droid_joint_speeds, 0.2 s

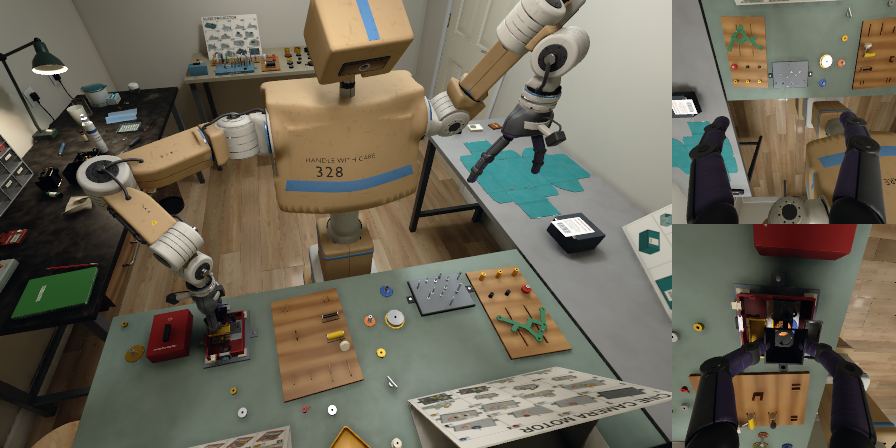R joints 97 65 -116 116 -73 -5 -42, 293 -410 108, -3 -2 -100, -100 -2 3, 33, tips 0 -24 145, 0 26 146. L joints 166 27 -130 104 -84 61 -124, 298 282 478, 0 0 -100, 0 -100 0, 126, tips 0 75 146, 0 -74 147. Torso joints 583. Base. Camera 773 -179 888, -69 13 -71, 20 98 -1

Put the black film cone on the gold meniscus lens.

[-0.02, 0.00, -0.01, -0.01, 0.02, -0.01, -0.01, 0.85, 0.000, 0.000, 0.000, 0.000, 0.000, 0.000, 0.00, 0.00, 0.00, 0.00, 0.00, 0.00, 0.00, 0.00, 0.000, 0.000, 0.000, 0.000, 0.000, 0.000, 0.000, 0.000, 0.000, 0.00]
